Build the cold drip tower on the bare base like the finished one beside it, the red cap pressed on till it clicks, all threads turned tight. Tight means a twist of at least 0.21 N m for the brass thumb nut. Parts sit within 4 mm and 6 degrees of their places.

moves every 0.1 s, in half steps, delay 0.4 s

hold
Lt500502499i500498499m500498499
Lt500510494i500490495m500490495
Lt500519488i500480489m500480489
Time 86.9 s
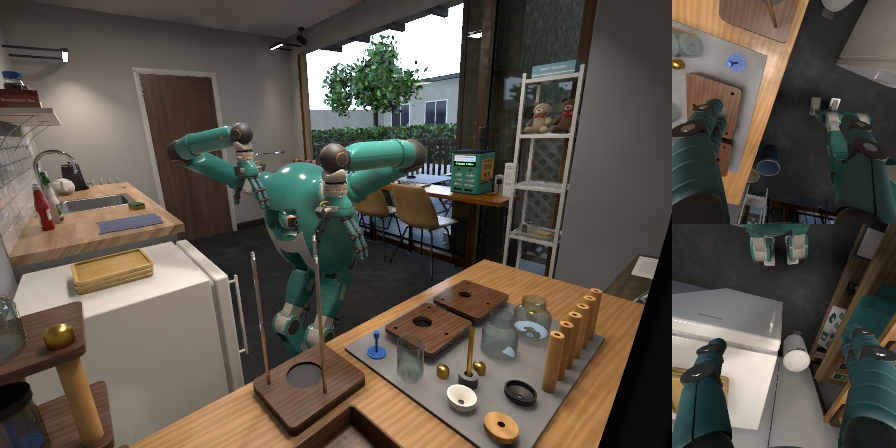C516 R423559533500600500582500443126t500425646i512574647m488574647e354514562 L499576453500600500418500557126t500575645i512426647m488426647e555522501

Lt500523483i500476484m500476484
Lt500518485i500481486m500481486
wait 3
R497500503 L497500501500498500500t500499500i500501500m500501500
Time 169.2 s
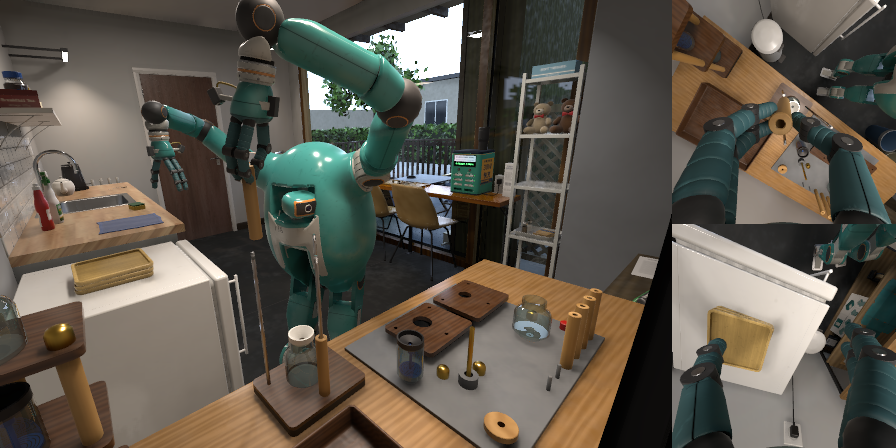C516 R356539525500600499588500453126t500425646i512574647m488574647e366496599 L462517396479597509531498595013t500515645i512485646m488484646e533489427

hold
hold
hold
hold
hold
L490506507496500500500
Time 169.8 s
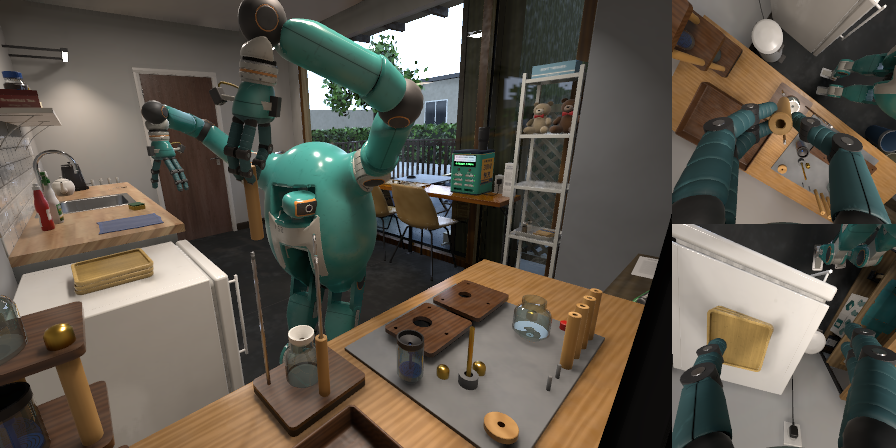C516 R356539525500600499588500453126t500425646i512574647m488574647e366496599 L462517396479597509531498595013t500515645i512485646m488484646e533489427

L482514516492500498500
L482520516492500498500
L487522509
L494522504498500499500
L497518501
L500510500
L500504500
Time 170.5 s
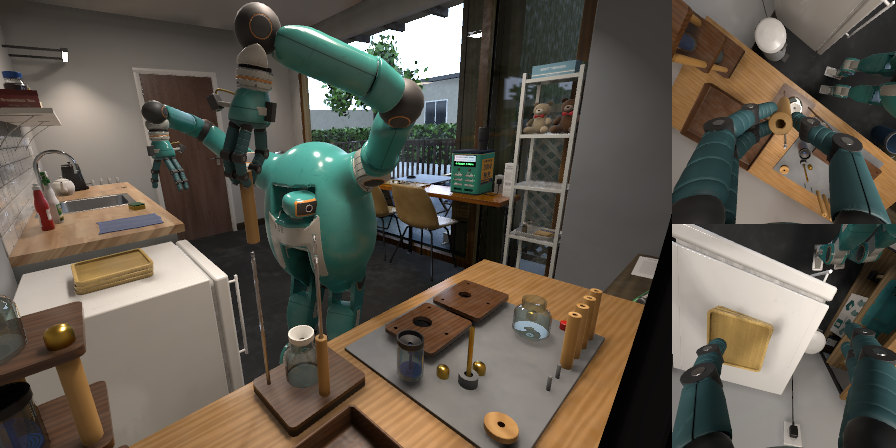C516 R356539525500600499588500453126t500425646i512574647m488574647e366496599 L459520399480598504531503595013t500515645i512485646m488484646e533489427

hold
hold
L500506500
L500512500
L500512500
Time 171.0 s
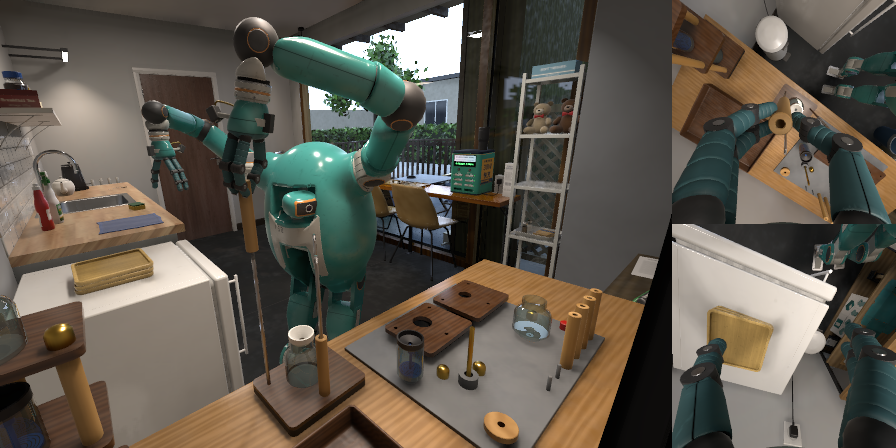C516 R356539525500600499588500453126t500425646i512574647m488574647e366496599 L458524399480598503531503595013t500515645i512485646m488484646e534490427

L498510499
L493510501497500497500
L489510506496500494500
L491514505498500495500
L497516501
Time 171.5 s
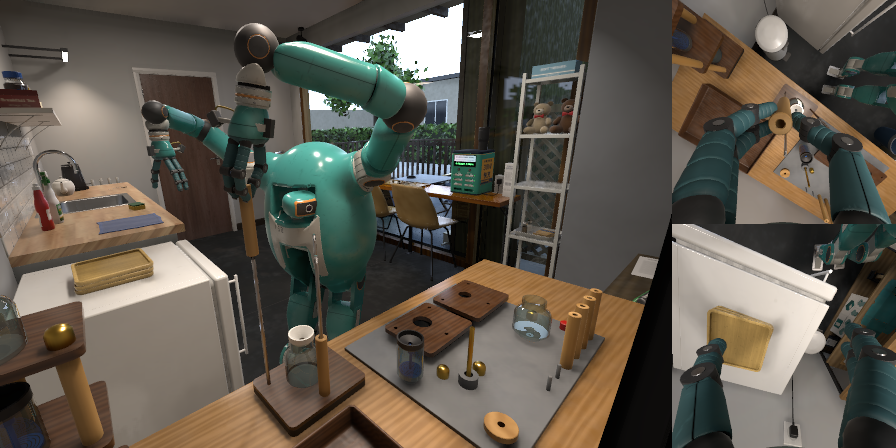C516 R356539525500600499588500453126t500425646i512574647m488574647e366496599 L458526399480598503531503595013t500515645i512485646m488484646e535491426

L501512498
hold
hold
hold
L505522498501500503500
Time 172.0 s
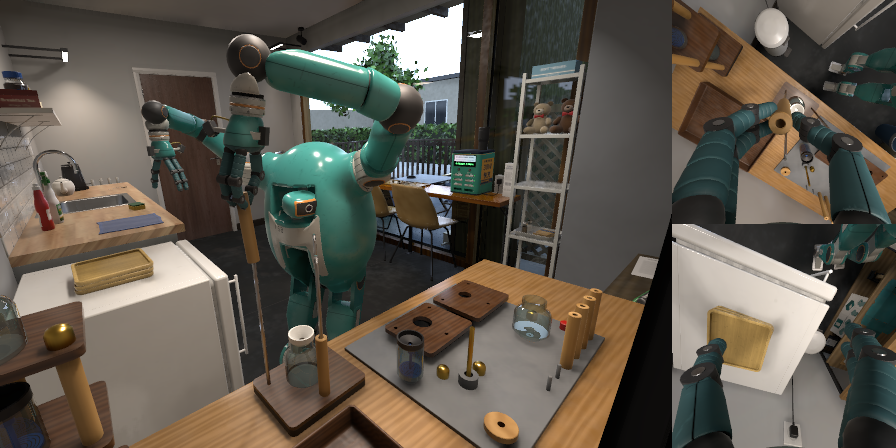C516 R356539525500600499588500453126t500425646i512574647m488574647e366496599 L457529400484599502531504595013t500515645i512485646m488484646e533492426

L508546497502500501500
L506564496497500488500
L500572500490498473500e469504495
L495578502486498463500e447502495
L492580503486498458500e432510495
L493582501486498458500e427516497
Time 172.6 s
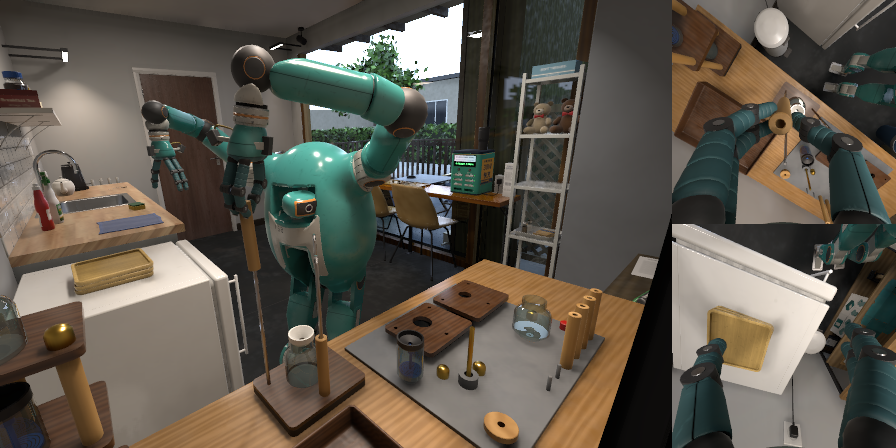C516 R356539525500600499588500453126t500425646i512574647m488574647e366496599 L458535399483599502531503595013t500515645i512485646m488484646e535494425

L496584500486498458500e421520499
L495584502486500463500
L495582502489500471500
L497580501493498481500
L500582500496500489500
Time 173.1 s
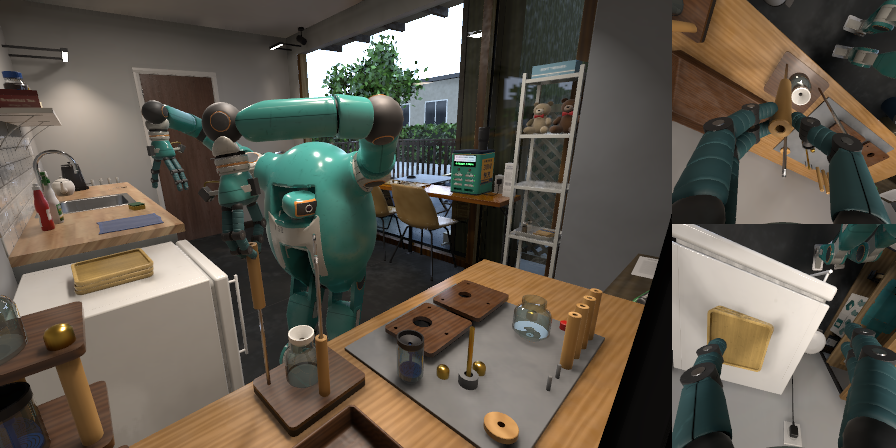C516 R356539525500600499588500453126t500425646i512574647m488574647e366496599 L458556399516598491531503595013t500515645i512485645m488484646e520497423

L500582500
L500580500
L500574500
L501566498
L501550498
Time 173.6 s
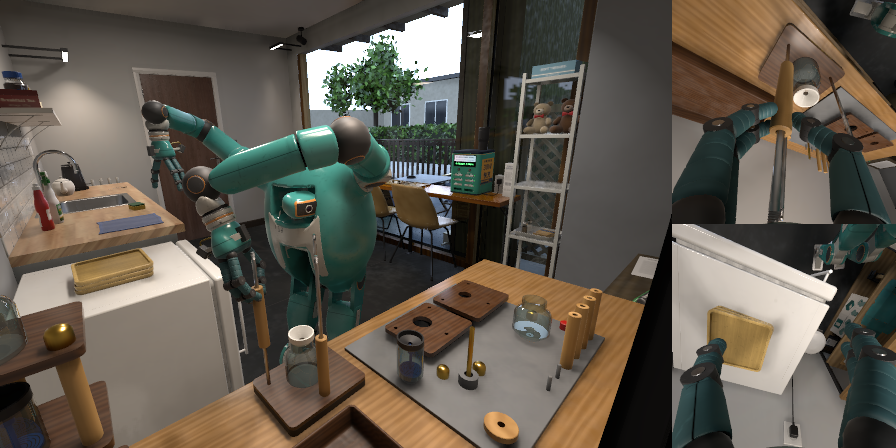C516 R356539525500600499588500453126t500425646i512574647m488574647e366496599 L457579399539591484531504595014t500515645i512485645m488483647e505507422

L500534500
L498524499
L500522500
L500512500
hold
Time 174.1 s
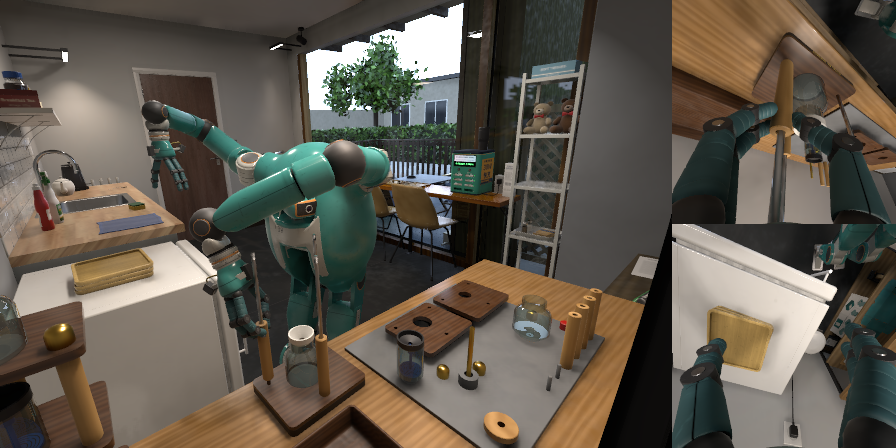C516 R356539525500600499588500453126t500425646i512574647m488574647e366496599 L457598399539590483532504595014t500515645i512485645m488483647e503518420

hold
Lt500495498i500504499m500504499
Lt500501500i500501500m500501500
Lt500501500i500498500m500498500
Lt500502500i500497500m500497500
Lt500503500i500496500m500496500
L500500500t500508500i500492501m500493500
